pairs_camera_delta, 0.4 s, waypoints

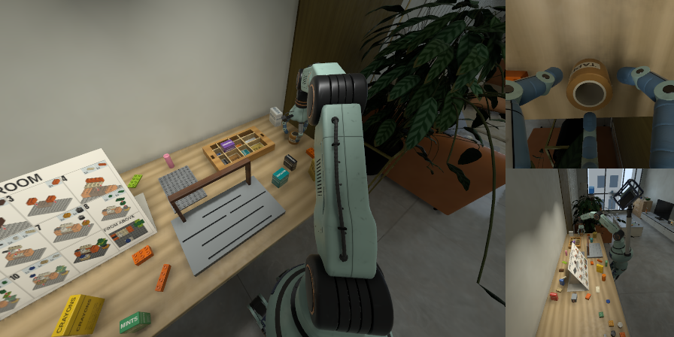R 206 -168 861, 0 66 75, -6 -75 66, 70, tips 0 -43 147, 37 21 147, -38 22 147. Base. Head -36 49. Camera 1529, 0 -66 -75

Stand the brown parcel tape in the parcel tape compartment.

position x=+0 y=+2 z=+2 grip=-9 thumb thumb_x=+0 thumb_y=+5 thumb_z=+0 index index_x=-4 index_y=-2 index_z=+0 middle middle_x=+4 middle_y=-3 middle_z=+0 | head pan=+0.1 tilt=+0.0
